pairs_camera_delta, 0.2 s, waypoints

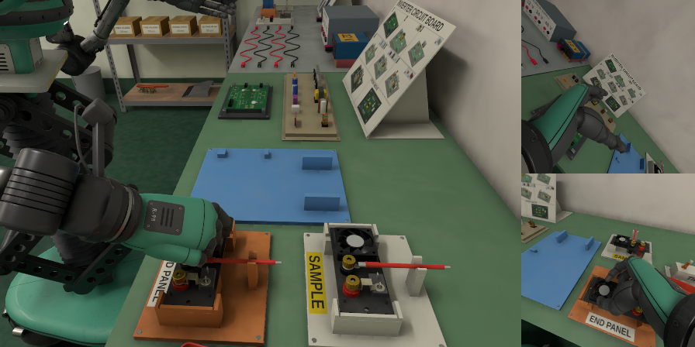R -81 83 496, 6 41 91, 100 1 -7, 21, tips 17 22 124, 17 72 125, 6 45 63, -11 43 56, -22 42 51. L -113 -413 857, 65 57 -51, -73 28 -62, 96, tips 15 12 123, 21 -106 124, 4 -106 125, -13 -107 122, -28 -104 102. Camera 399, -3 -83 -56

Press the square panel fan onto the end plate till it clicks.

R: position x=-2 y=+15 z=+11 rotation rx=-0.1 ry=-0.6 rz=+0.7 grip=-15 thumb thumb_x=-1 thumb_y=+19 thumb_z=-4 index index_x=+0 index_y=-18 index_z=-4 middle middle_x=+0 middle_y=+0 middle_z=+0 ring ring_x=+0 ring_y=+0 ring_z=+0 little little_x=+0 little_y=+0 little_z=+0 | L: position x=+2 y=+1 z=-1 rotation rx=+0.1 ry=-0.1 rz=+0.1
